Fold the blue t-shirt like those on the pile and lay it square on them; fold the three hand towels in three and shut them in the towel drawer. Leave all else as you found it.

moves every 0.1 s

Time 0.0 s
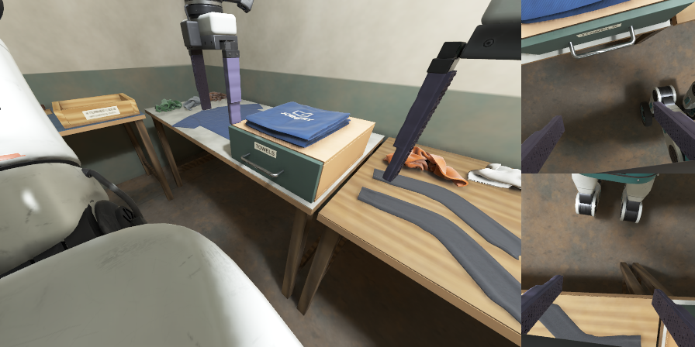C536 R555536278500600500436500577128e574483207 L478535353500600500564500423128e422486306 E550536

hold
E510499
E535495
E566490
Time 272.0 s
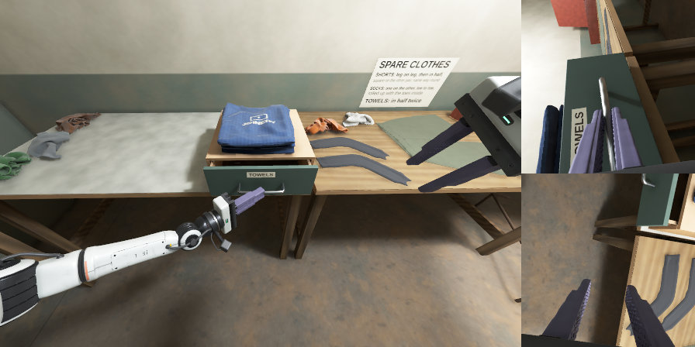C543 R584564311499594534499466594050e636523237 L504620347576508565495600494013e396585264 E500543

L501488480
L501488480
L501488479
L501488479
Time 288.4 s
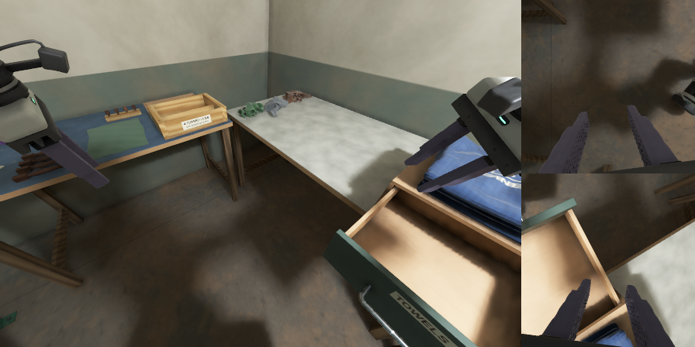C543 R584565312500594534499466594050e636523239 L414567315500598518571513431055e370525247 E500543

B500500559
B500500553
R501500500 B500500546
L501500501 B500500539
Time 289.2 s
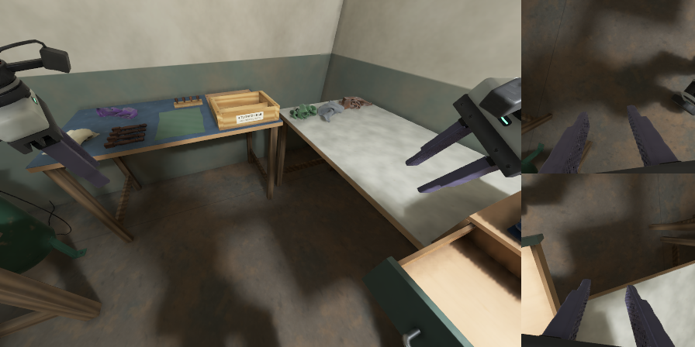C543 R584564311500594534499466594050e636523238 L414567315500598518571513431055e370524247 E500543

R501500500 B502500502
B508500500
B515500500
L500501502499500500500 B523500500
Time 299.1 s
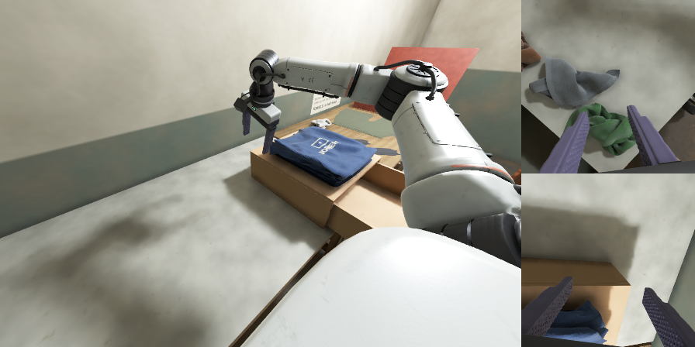C537 R498577393489593536436466569101e571522334 L376569231488598513599512498055e391527151 E457537

R502505501500500500485
R504510503499500501460
R506515505499500502460
R507519506499500502460
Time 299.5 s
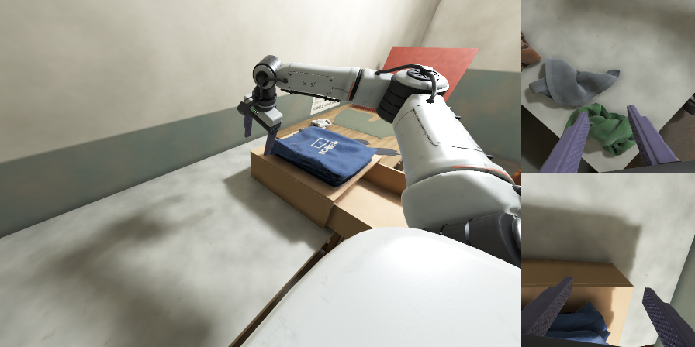C537 R499581394488593535436466569100e573524334 L376569231488599513599512498055e391527151 E457537

R508521506499500502500
R509520507500500502460
R509520507500499502460
R510520507499499502460
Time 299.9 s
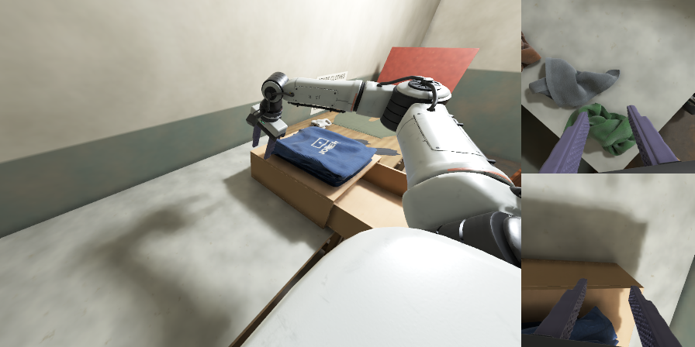C537 R503590397485593534437464569053e577528334 L376569231488599513599512498055e391527151 E457537

R510520507499500502460
R510519507500500501469e505504499
R508516506
R506510504
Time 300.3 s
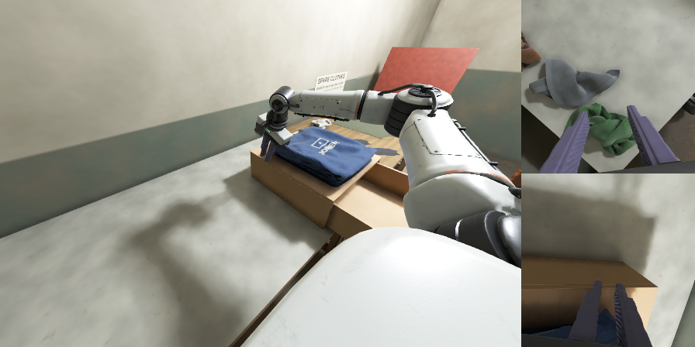C537 R507599400483593534437464569008e579531333 L376570231488599513599512498055e391527151 E457537

R504506502
hold
hold
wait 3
R501499501
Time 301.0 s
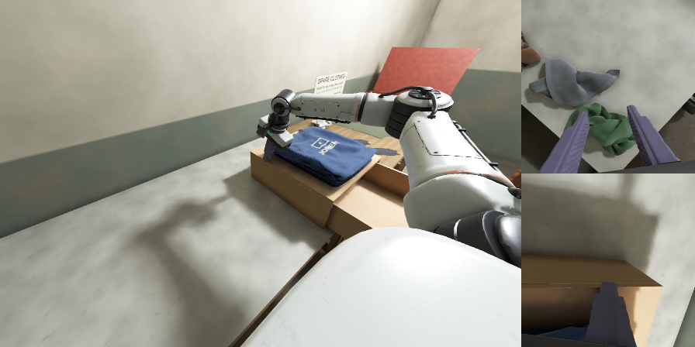C537 R509600401483593534437464569000e580532333 L376570231488599513599512498055e391527151 E457537

R503499503
R506500505
R508500507
R508500507
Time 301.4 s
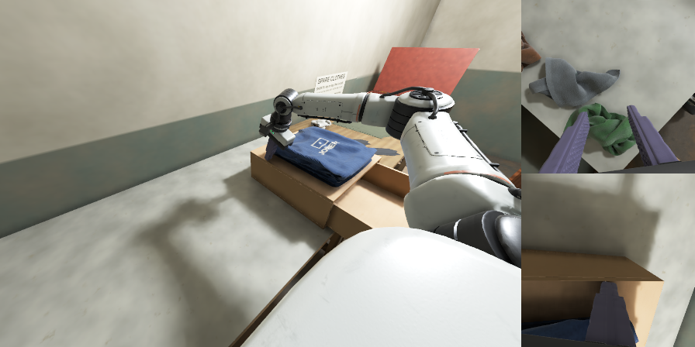C537 R511600403483593534437464569000e580532333 L376570231488599513599512498055e391527151 E457537

R508500507
R508500507
R508500507
R507500506
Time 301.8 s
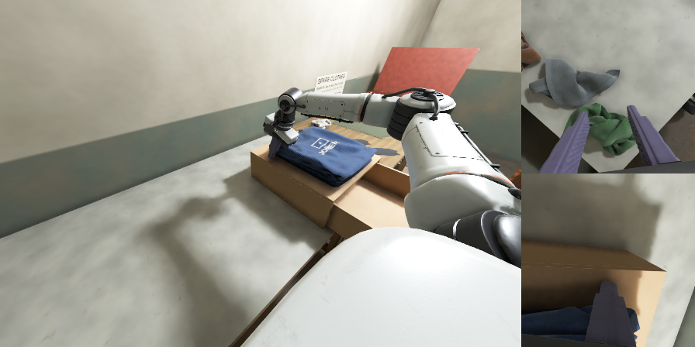C537 R514600406483593534437464569000e581533333 L376570231488599513599512498055e391527151 E457537

R505500505
hold
hold
hold
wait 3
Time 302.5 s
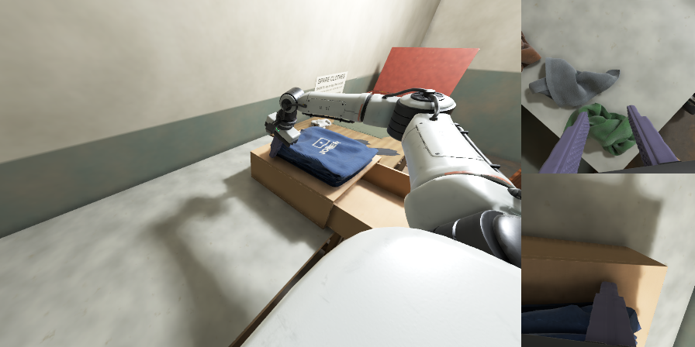C537 R515600407483593534437464569000e581533333 L376570231488599513599512498055e391527151 E457537

R496499496
R492498492
R486497488
R483495485500500500510
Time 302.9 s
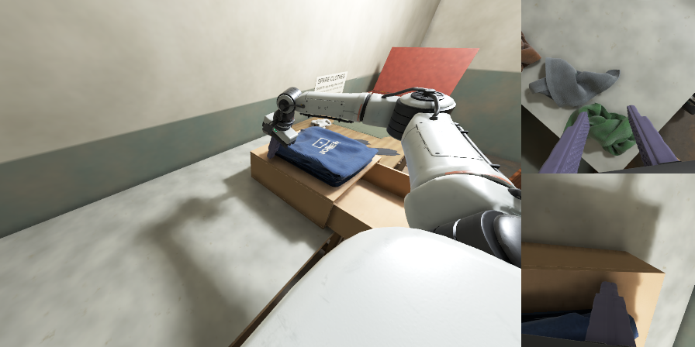C537 R512599404483593534437464569000e581532333 L376570231488599513599512498055e391527151 E457537

R483493485
R485491486500500499524
R486489487500500498500
R487487488500501498528e492490501
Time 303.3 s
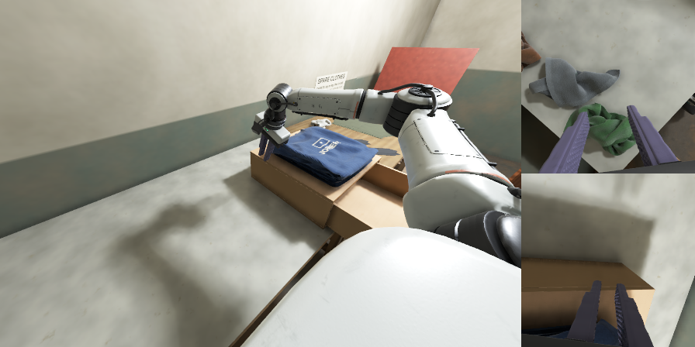C537 R505595398485593534437464569024e578530333 L376570231488599512599512498055e391527151 E457537

R489483488501501498500e492489501
R490480489501500498515e494490500
R491478489500500498500
R492477490500500498507
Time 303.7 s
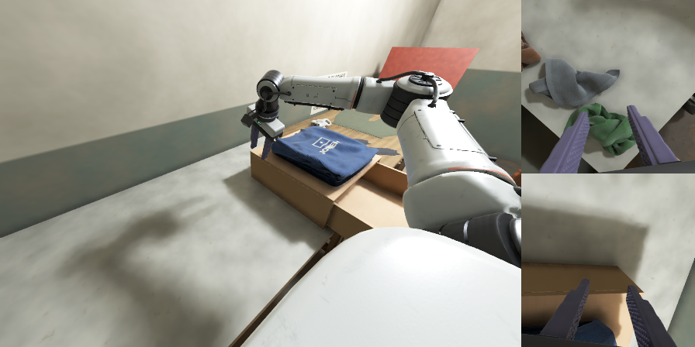C537 R500586393488593535436465569053e575525334 L376569231488599513599512498055e391527151 E457537

R494479493
R497485495500500499500
R499492498
hold
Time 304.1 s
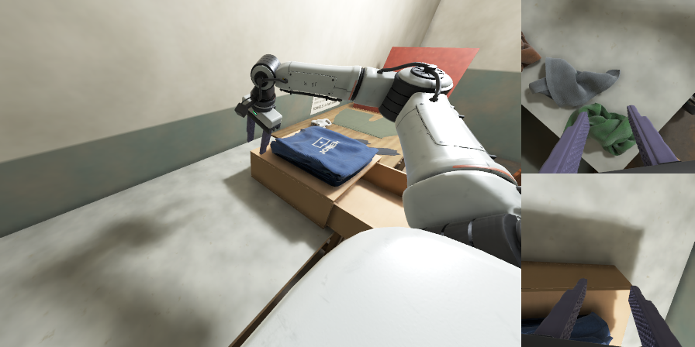C537 R499579390489593536436466569060e573523334 L376569231488599513599512498055e391527151 E457537

hold
E502500
E516502
E542505
E574508
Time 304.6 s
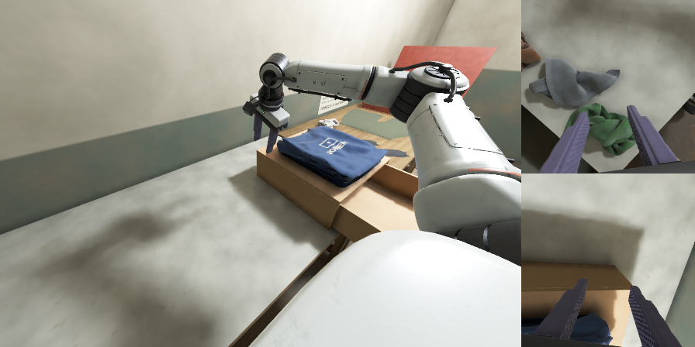C538 R509579390492593536440466573060e580523329 L377569239489599513599512492055e386527159 E461538

E605511
E629514
E643516
E645516
